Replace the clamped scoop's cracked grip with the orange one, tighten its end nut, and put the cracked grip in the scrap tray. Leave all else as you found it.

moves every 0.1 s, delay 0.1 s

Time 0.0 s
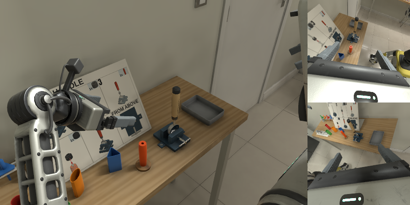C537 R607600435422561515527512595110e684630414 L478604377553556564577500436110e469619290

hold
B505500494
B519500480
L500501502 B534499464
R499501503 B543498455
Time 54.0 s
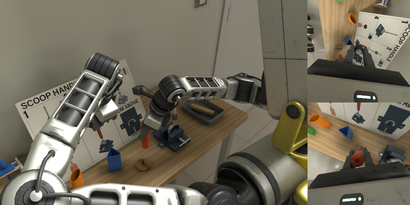C537 R492655412459591509524501597026e575630437 L460625388473592528439461569026e459589304

R521457519500506500500e509482510
R523458520500506499500e511481510
R525461523500507499500e518469514
R527464525501508500500e526460516
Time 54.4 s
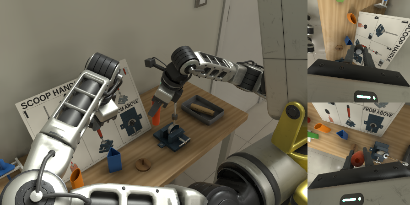C537 R502637420460591513532501595026e580622442 L460625389473592528439461569026e459589304

R530468527500508500500e533461516
R532471528500509500500e534469513
R532476529500509499500e531479510
R530482527500508499500e532482508
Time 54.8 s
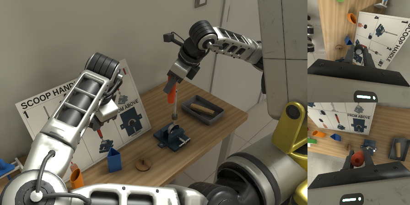C537 R515624432462591519544500590026e593606449 L460625389473592528439461569026e459589304

R521489519500506500500e525486505
R512494511500504500500
R505497505
R503498503
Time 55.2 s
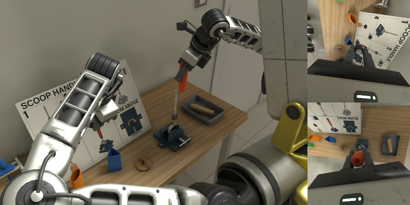C537 R523619439464591521551500586026e603601451 L460625388473592528439461569026e459589304

hold
R501500501
hold
R500500500
hold
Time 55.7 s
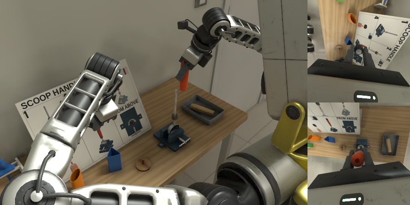C537 R523619439464591521551500586026e604601451 L460625389473592528439461569026e459589304

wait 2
R495501502
R490502504
R487503506501501500500
R488502506
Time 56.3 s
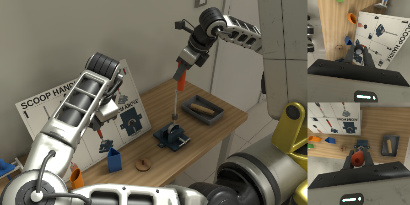C537 R520620440464591521551500586026e602601451 L460625389473592528439461569026e459589304

R493502503501500500500
R498503501
R500504500
R500505500
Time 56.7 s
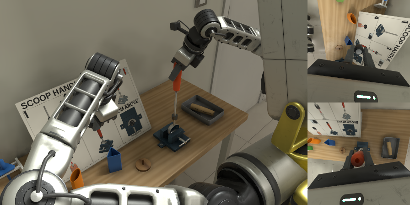C537 R518621442464591522551499586026e600601450 L460625389473592528439461569026e459589304

R500505500
R500505500
R500504500
R500504500
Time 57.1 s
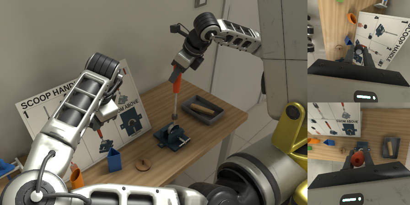C537 R518623442464591523552499586026e600602451 L460625389473592528439461569026e459589304

hold
hold
hold
R500505500
R500513500
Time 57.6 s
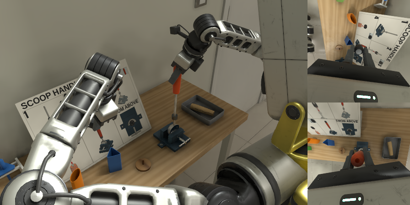C537 R518624442464591522552499586026e600603451 L460625389473592528439461569026e459589304

R500523500
R500530500
R500535500
R500536500
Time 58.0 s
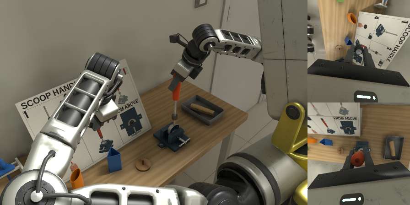C537 R518633442464591523551499586026e602607452 L460625389473592528439461569026e459589304

R500533500
R500528500
R500521500
R501513500500500500524
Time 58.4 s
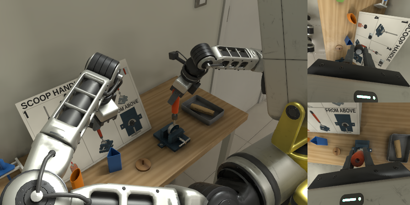C537 R518647442464591522551499586026e603615453 L460625389473592528439461569026e459589304

hold
R500501499
hold
hold
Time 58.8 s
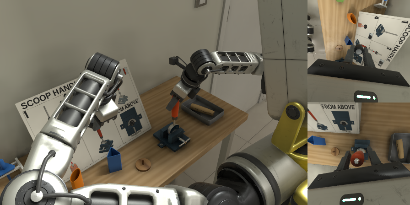C537 R518650442464591522552499586050e604617453 L460625389473592528439461569026e459589304

hold
R505495497
R512490493 L501500501
R520482488 L505499504500500499500
